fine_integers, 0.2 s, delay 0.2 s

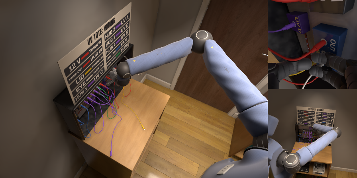R 990 -166 178, 71 -25 -66, 69 4 72, 0, tips 0 -13 159, 15 7 158, -15 4 160. Base. Camera 311 341 1132, 41 -45 -79, -68 -73 7
99049,-16565,17789,17165,15963,4871,0,0,-1266,15852,1517,678,15832,-1517,388,15990,0,0,0

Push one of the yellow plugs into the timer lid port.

99032,-15976,18103,17415,15067,6819,0,0,-566,15452,1517,461,15728,-1517,-10,15791,3,1,-1
